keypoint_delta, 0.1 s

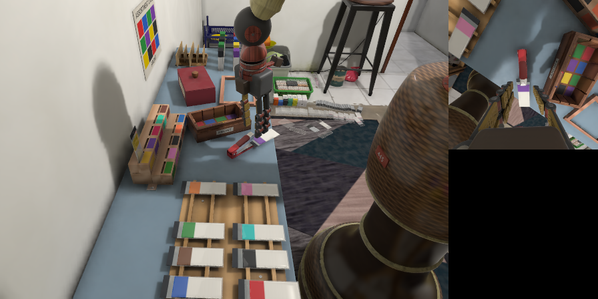R 88 480 666, 9 99 7, -64 1 77, 47. Camera 553, 0 65 76, 100 0 0

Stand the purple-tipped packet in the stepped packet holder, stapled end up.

R497519497509499506508499506
